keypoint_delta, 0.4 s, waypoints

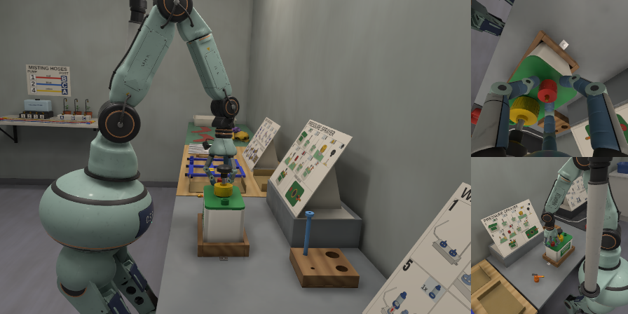R -28 356 1169, 1 99 -11, 96 2 27, 38, tips 0 -27 147, 24 13 147, -24 13 146. Base. Camera 1278, 1 22 97, 100 -5 0

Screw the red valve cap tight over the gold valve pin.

R501500500531496462465505537t500500500i500500500m500500500 B500500500
